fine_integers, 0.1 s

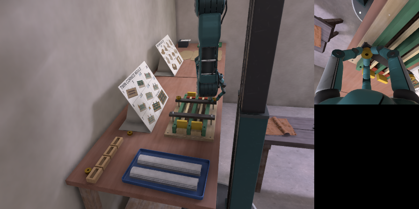R 55 -250 91, 0 -1 -100, 100 8 0, 21, tips 0 -19 151, 17 10 152, -16 9 151. Base. Camera 10 947 701, 28 -84 -47, -96 -27 -8
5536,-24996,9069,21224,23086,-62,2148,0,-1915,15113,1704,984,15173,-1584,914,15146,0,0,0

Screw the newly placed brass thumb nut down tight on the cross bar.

5669,-24893,9244,23291,21087,39,675,0,796,13488,-1741,-985,12424,1755,-993,12418,-14,0,0
